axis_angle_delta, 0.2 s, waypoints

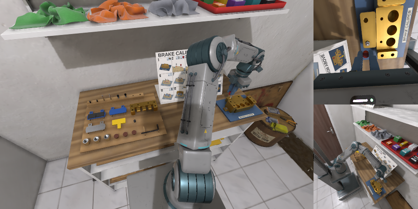R 423 -434 93, 0 1 -100, -100 0 0, 14. Base. Head -15 49. Camera -1 129 611, 64 -17 -75, -26 -96 0

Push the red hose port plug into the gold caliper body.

position: -0.3 -5.1 -0.8; rotation: -0.65 -0.76 -0.04 0.3; gripper: 0.0
base: 0.0 0.0 0.0
head: 0.1 0.0
